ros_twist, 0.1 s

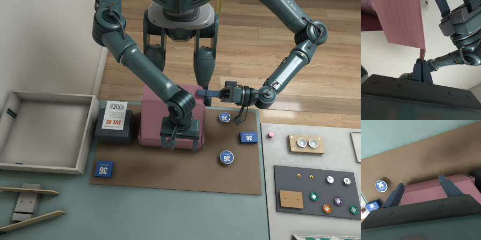R 598 33 117, 20 0 -98, -4 -100 -1, 90. L 444 92 205, -3 -100 -1, 47 -2 88, 2. Base. Camera 888 41 926, -43 -1 -90, -6 100 2

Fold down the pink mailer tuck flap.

right_twist: {linear: {x: -0.019, y: 0.048, z: -0.101}, angular: {x: -0.03, y: 0.07, z: 0.02}}
right_gripper: {position: 0.090}
left_twist: {linear: {x: -0.008, y: 0.000, z: -0.020}, angular: {x: -0.04, y: -0.55, z: -0.02}}
left_gripper: {position: 0.000}
cmd_vel: {linear: {x: 0.000, y: 0.000}, angular: {z: 0.00}}
